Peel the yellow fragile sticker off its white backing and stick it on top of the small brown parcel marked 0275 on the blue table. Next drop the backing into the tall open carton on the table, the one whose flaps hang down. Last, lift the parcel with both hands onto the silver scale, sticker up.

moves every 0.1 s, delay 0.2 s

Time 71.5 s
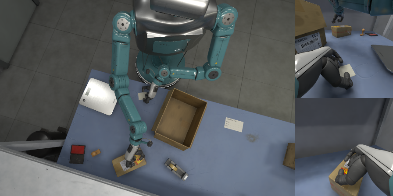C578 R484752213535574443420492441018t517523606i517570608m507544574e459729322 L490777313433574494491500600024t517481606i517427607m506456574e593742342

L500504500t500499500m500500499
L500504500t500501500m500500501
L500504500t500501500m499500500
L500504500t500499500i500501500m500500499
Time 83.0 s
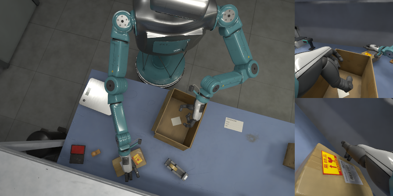C578 R472766202502591459504459409000t564596580i523581605m504584611e459714312 L543725272435574484476500597039t516490614i515416616m506456574e630718333

R499503509 L496479509
R498501513e476510511 L496480508
R498500518e472512515 L497482507
R498501523 L497485506
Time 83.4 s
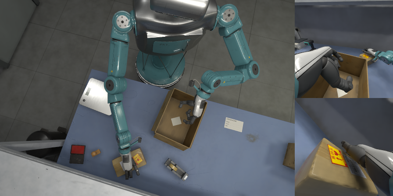C578 R472769204502591459504459409000t564596580i523581605m504585611e456717314 L541717276435574484476500597039t516490614i515416616m506456574e628715330

R499501527m501498500 L498490505
R498501528 L499494503
R498500528
R499500528500499500500
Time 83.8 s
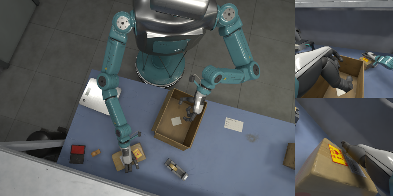C578 R471769213502591459504459409000t564596580i523581605m505585611e445723322 L540711278435574484476500597039t516490614i515416616m506456574e627712328

R499500528
R498500528
R498501528
R499501524e484501515
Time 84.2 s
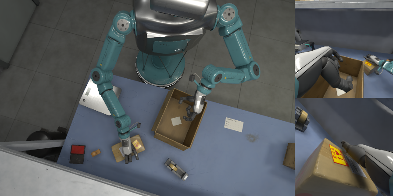C578 R471769225502591459505459409000t564596580i523581605m505584611e435728331 L540710279435574484476500597039t516490614i515416616m506456574e627711328

R499501518m499498499e487499511
R500501510e493499506
Re498500502
R500500500
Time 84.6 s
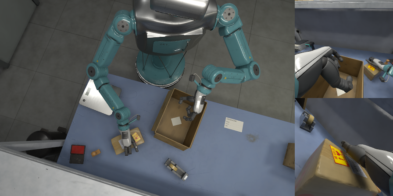C578 R470770235502591459505459409000t564596580i523581605m505584611e428729338 L540710279435574484476500597039t516490614i515416616m506456574e627711328

Rm500499500
hold
hold
R495500495500497500500
R490500492500495500500
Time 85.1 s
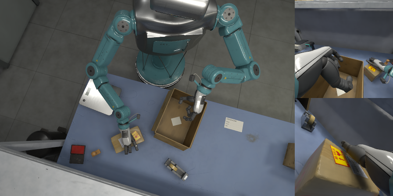C578 R470770236502591459505459409000t564596580i523581605m504583611e428729339 L540710279435574484476500597039t516490614i515416616m506456574e627711328

R489500498m500501500
R493500509500500500500
R497499517500502500500
R499500522500503500500
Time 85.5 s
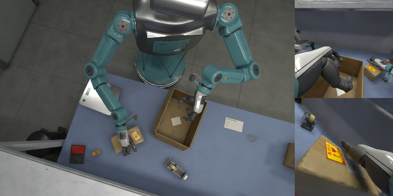C578 R467770234504591460509459409000t564596580i523581605m504583611e426726338 L540710279435574484476500597039t516490614i515416616m506456574e627711328

R500500526500504500500
R500500529500505500500m501499500
R501500531500505500500
R502500531500505500500i500499500
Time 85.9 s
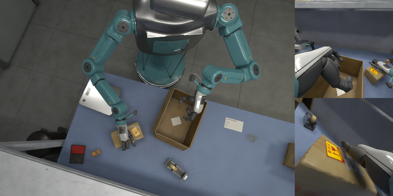C578 R467770243502591459505459409000t564596580i523581605m504585611e422728345 L540710279435574484476500597039t516490614i515416616m506456574e627711328

R503500531
R504501531500502500500
R505501532e491499517
R505500531m499499500
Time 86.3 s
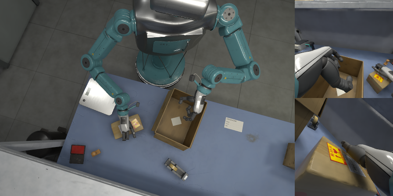C578 R467770256500591459499459409000t564596580i523580605m505585611e419730353 L540710279435574484476500597039t516490614i515416616m506456574e627711328

R505500526
R504500519
R502500510m500498500
R501500503
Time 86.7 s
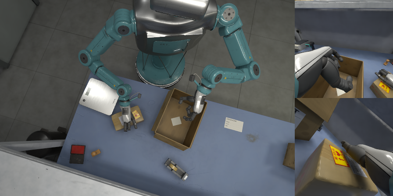C578 R469770268499591459498459409000t564596580i523580605m505585611e416730360 L540710279435574484476500597039t516490614i515416616m506456574e627711328

hold
hold
Ri500501500m500500499
Rt499501499i500510505m500503501
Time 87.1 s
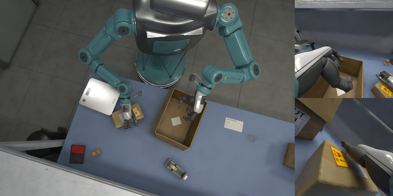C578 R470770271499591459498459409000t564596580i523580605m505584611e415730362 L540710279435574484476500597039t516490614i515416616m506456574e627711328

Rt497504497i501532508m500521509
Rt494506497i502547502m500544508
Rt495505497i503546490m500558492
Rt495504498i502528486m500545482
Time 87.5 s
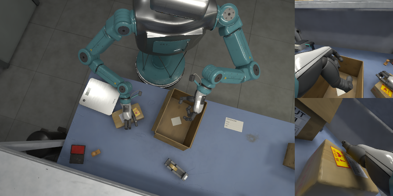C578 R470770271499591459498459409000t563598578i524602613m504597619e415730362 L540710279435574484476500597039t516490614i515416616m506456574e627711328

Rt496503499m500522486
Ri501507493m500509492
Rt498501500i501504496
Rt499501499
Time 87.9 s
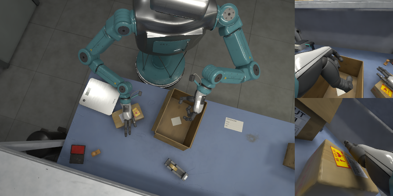C578 R470770271499591459498459409027t557603575i526640600m504651605e415730362 L540710279435574484476500597039t516490614i515416616m506456574e627711328

Lt517491503i500489501m500500508
Rt501500499 Lt543471499i503473501m498487535
Rt500500499 Lt553450485i507454490m497441550
Lt538435469i508455481m498398522
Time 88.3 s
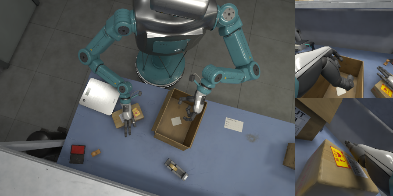C578 R470770271499591459498459409029t555604575i527643597m504653602e415730362 L540710279435574484476500597038t526486616i515409617m506457580e627711328

Lt504435462i509470482m500410495
Lt484453472i506489491
Rt500500501 Lt482475485i503496496m501488490
Lm501493492
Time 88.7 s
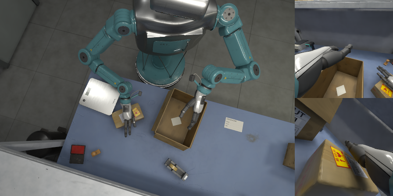C578 R470770271499591459498459409029t555604574i527643597m504653602e415730362 L540710279435574484476500597039t572412583i525359600m504357613e627711328

R500497501 L500498500t494497499
R499486502501500499500 L501490501
R496473504503500497500t501500500 L500481503501499502500
R490465506506500493500 L492478508503497506500
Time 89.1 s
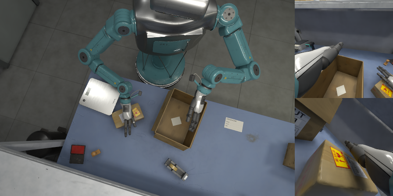C578 R470769271499591459498459409029t556604575i527643597m504653602e415730362 L540709279435574484476500597029t556396574i527357597m505348603e627711328

R486466507509499488500t501500500 L483481513504495509500e486494489
R484474507512499486500t499500500 L477490515505495510500
R484483506512499485500 L475498515505495511500
R484489505512499485500t499500500 L473505514505494512500
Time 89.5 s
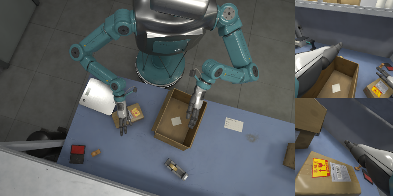C578 R466755274511594469495469405029t557604575i527643597m504653602e408719361 L536701283429569484472493596029t555396574i527357597m505347602e623708324

R483493505512499485500 L471508514505494512500
R483494505513499485500 L471510514505494511500
R483494505513499484500 L471511514505495511500
R483494504512500484500 L471510514505495511500e477512501
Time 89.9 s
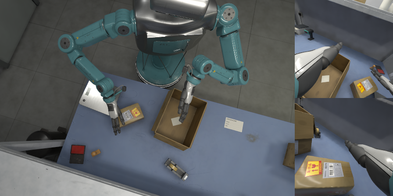C578 R460751277532594486492488401029t555604574i527643597m504653602e400704364 L524702289420557483466480592029t555396574i527357597m505347602e614713322

R483495504512500485500 L471511515505494511500e481505499
R484495505512499485500 L471511515505494512500e479508501
R484495505512499485500 L471512515505495512500e475515505
R484495505512500485500 L471515515506495511500
